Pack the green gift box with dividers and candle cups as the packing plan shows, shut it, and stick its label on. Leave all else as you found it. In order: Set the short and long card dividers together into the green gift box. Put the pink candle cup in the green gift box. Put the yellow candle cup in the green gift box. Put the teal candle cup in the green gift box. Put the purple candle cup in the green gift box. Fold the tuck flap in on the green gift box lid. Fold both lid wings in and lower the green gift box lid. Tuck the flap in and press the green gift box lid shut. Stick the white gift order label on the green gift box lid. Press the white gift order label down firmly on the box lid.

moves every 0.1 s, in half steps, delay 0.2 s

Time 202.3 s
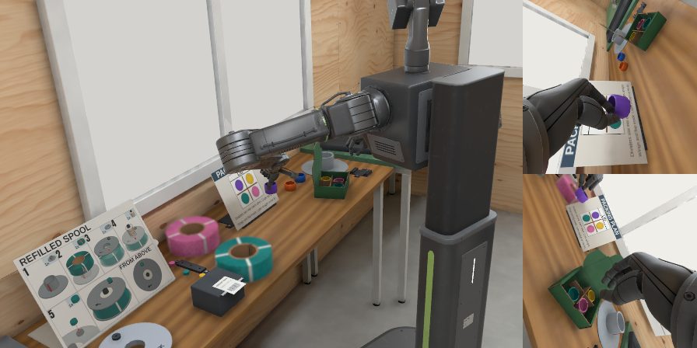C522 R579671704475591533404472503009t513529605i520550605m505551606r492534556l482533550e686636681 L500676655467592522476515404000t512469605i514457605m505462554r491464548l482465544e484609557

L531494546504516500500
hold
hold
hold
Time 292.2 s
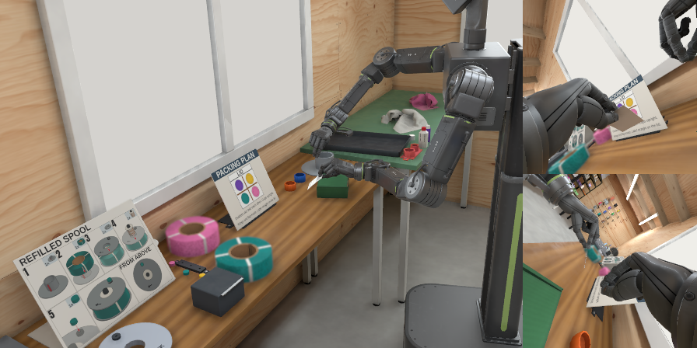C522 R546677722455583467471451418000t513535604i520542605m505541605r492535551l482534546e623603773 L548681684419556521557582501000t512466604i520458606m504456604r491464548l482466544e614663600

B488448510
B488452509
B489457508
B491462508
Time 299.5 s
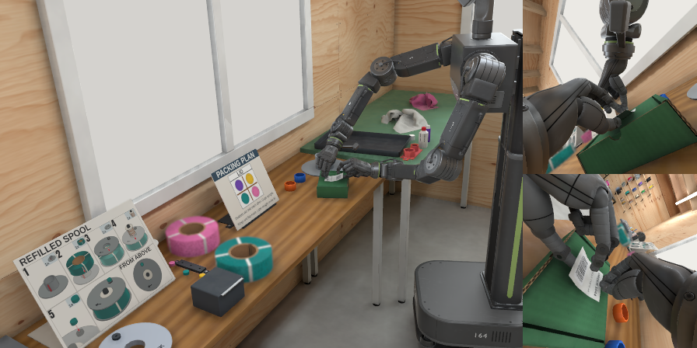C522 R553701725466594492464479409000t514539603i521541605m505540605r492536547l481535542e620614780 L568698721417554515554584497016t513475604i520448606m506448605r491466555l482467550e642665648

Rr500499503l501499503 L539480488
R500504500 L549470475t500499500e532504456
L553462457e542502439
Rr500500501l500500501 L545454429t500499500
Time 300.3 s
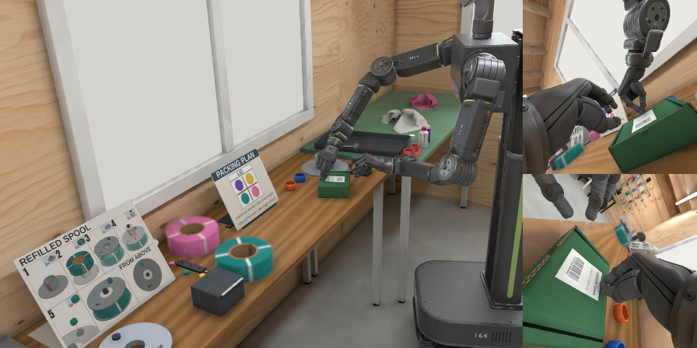C522 R553701725467594492465479409000t513536603i521542605m504541605r492535550l482534546e620614780 L579690711418555515555583497014t513474604i520448606m506448605r491466555l482467550e650665634

R520480498 L503488474
R530492496
R530504496
R523516497 L502500501500500500500
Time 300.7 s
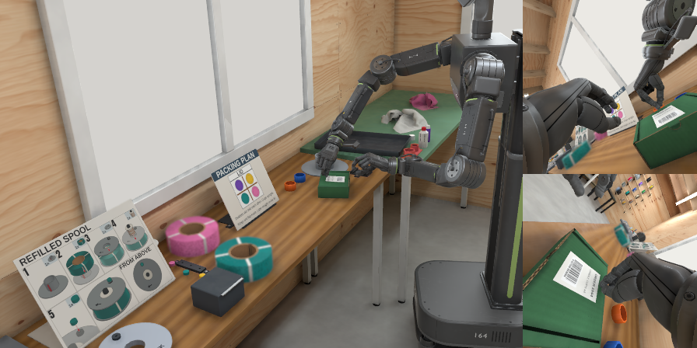C522 R554699725467594492464480409000t513536603i521542606m505540605r492535551l482534546e620612782 L580686702418554515555584497014t513474604i520448606m506448605r491466555l482467550e651662624

R513522498 L502500501
R507518500
hold
R504496500
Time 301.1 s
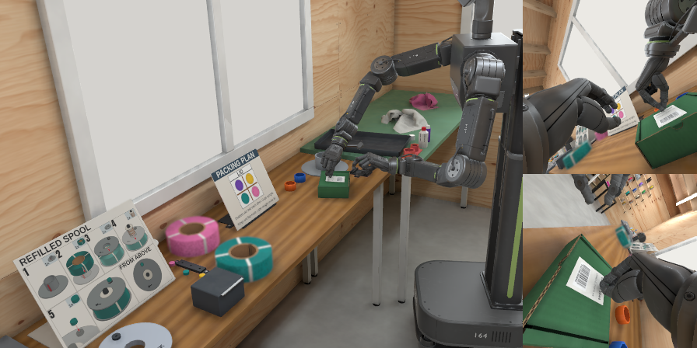C522 R557700724467594492464480409000t513536603i521542606m505540605r492535551l482534546e622615785 L580686701418554515555584497014t513474604i520448606m506448605r491466555l482467550e651661624

R504486500
R512482500
R518480497
R525490496
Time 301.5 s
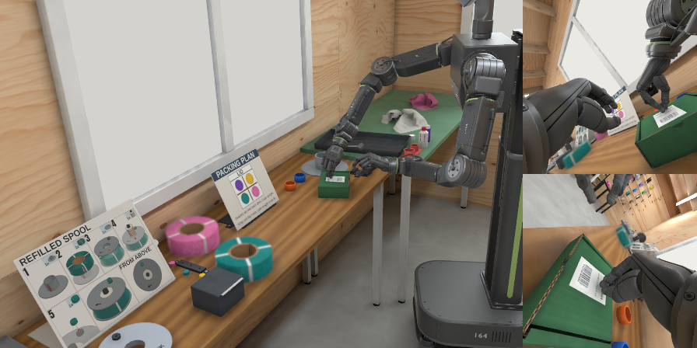C522 R558700724467594492464480409000t513536603i521542605m505540605r492535551l482534546e622615785 L580686701418554515555584497014t513474604i520448606m506448605r491466555l482467550e651661624

R525502496
R520516498
R513522498
R507520500
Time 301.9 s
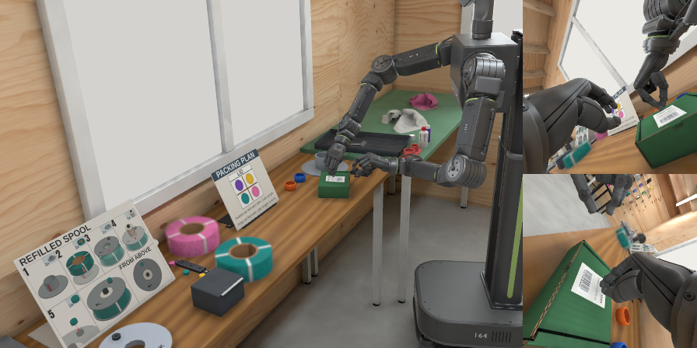C522 R561699723466594492464480409000t513536603i521542606m505540605r492535551l482534546e623614788 L580686701418554515555584497014t513474604i520448606m506448605r491466555l482467550e651661624

R503510499
R504496500
R504486500
R513482498
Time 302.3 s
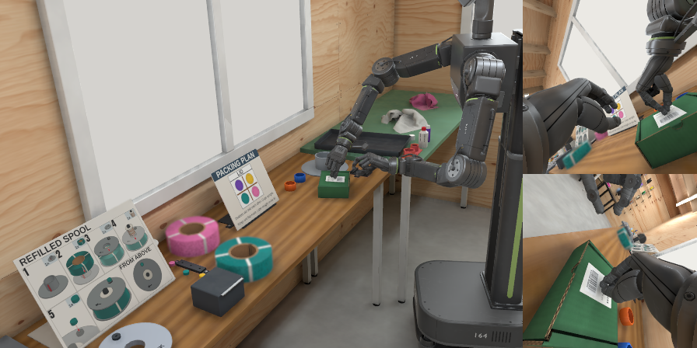C522 R562701723466594492465479409000t513536603i520542605m505540605r492535551l482534546e624617788 L580686701418554515555584497014t513474604i520448606m506448605r491466555l482467550e651661624

R518480497
R525490496
R525504496t500501500 L503498499
R518516497
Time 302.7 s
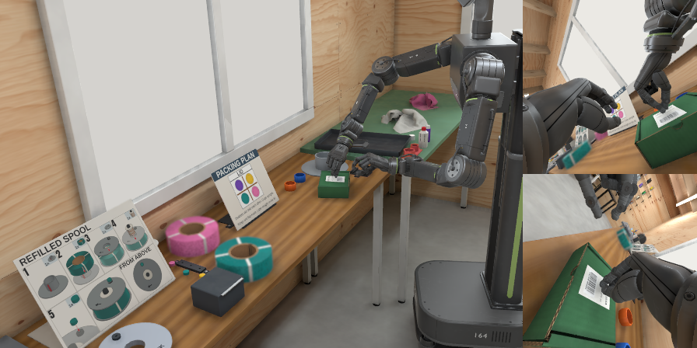C522 R563699723467594492464480409000t513536603i521542606m505540605r492535551l482534546e624616790 L580686701418554515555584497014t513474604i520448606m506448605r491466555l482467550e651661624

R512522500
R504518500t500501499
hold
hold
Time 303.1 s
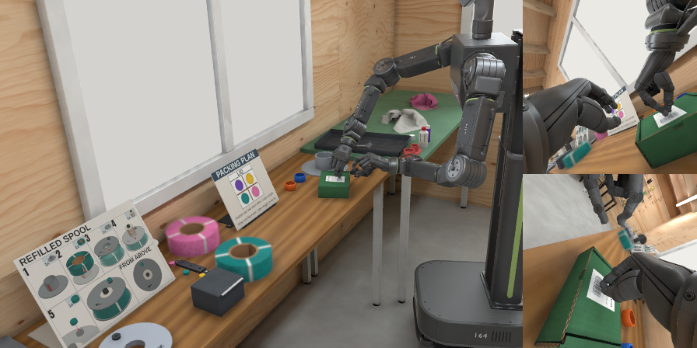C522 R566701722467594492464480409000t513536603i521542606m505540605r492535551l482534546e626618792 L580686701418554515555584497014t513474604i520448606m506448605r491466555l482467550e651661624

R502508501
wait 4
R503492502t500499500i501502500m500503500 Lt500506500i500494499m500494500
R504476505500500500500t499490501i502511502m500512502r500500502l500500501 Lt500511500i500489499m500489500
R511452518494498503500t499480502i502519502m500518502r499500503 Lt500512500i500488500m500488500
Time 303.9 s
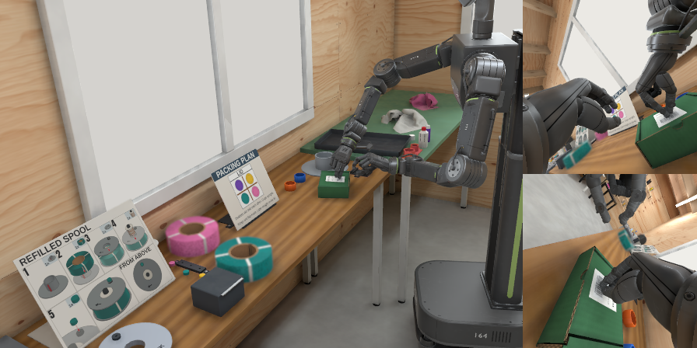C522 R566701722466594492465479409000t513535603i520541605m505540605r492535551l482534546e626619792 L580686701418554515555584497014t513474604i520448606m506448605r491466555l482467550e651661624

R521430535487496506500t499479501i500519500m500518500l500500501
R533418558478492510500i500515499m500515499r500500502l500500501
R540416574471490514500i498508499l500500501
R543418582469490514500l500500501
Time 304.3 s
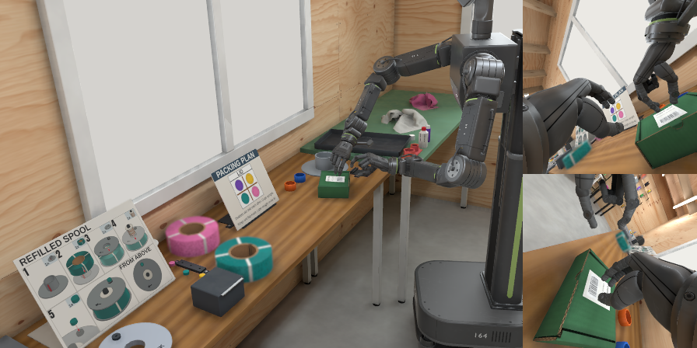C522 R567696724465593489465477409026t512519604i522558607m505557606r491535553l482534547e628616797 L580686701418554515555584497038t513486604i520435605m506435605r491466555l482467550e651661624

R542424580469490514500r500499501l500500501
R535436567472492512500t500501500i499500499
R528452551479492509500
R517470531r500500501
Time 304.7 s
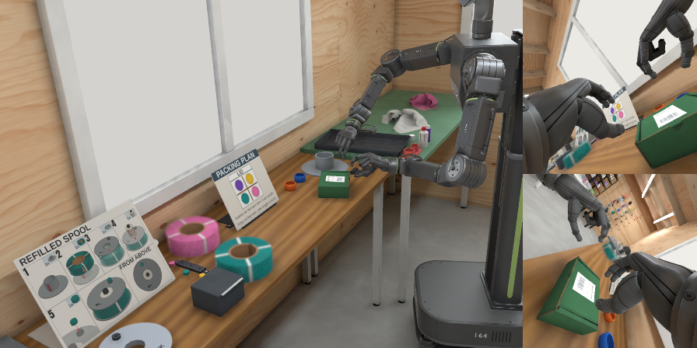C522 R573683736460588474472461412041t512512604i520566606m505566605r492535554l481534548e639612813 L580686701418554515555584497040t513487604i520435606m506434605r491466555l482467550e651661624

R510484515
hold
Rl501499501
hold
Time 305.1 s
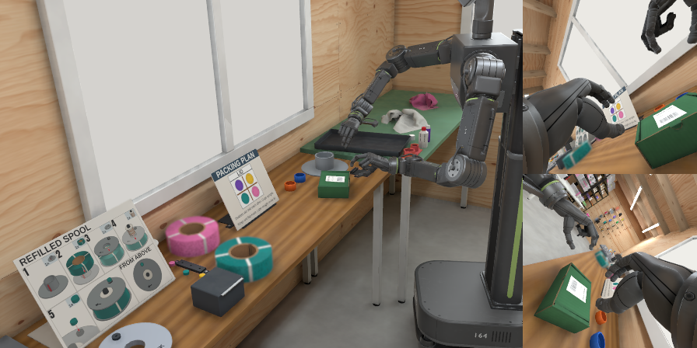C522 R576677742457583465476452415040t512513604i520566605m505566605r492534556l481534549e645610819 L580686701418554515555584497040t513487604i520435606m506434605r491466555l482467550e651661624

hold
hold
hold
hold
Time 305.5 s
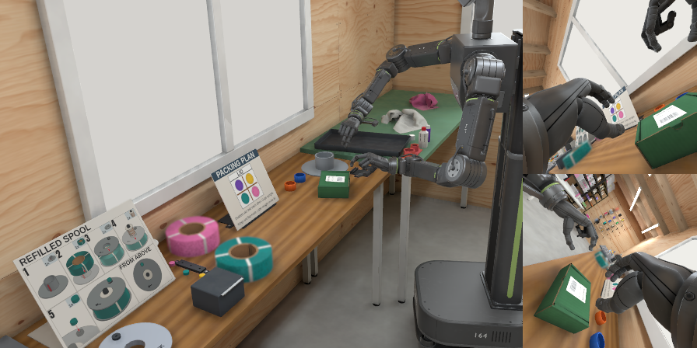C522 R576676742458583464477452416040t512513604i520566605m505566605r492534556l482533550e645610819 L580686701418554515555584497040t513487604i520435606m506434605r491466555l482467550e651661624

hold
hold
hold
hold
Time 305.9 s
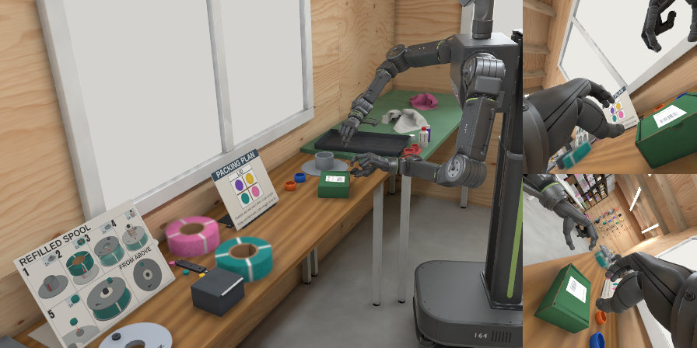C522 R576676742458583464477452416040t512513604i520566605m505566605r492534556l482533550e645610819 L580686701418554515555584497040t513487604i520435606m506434605r491466555l482467550e651661624

done
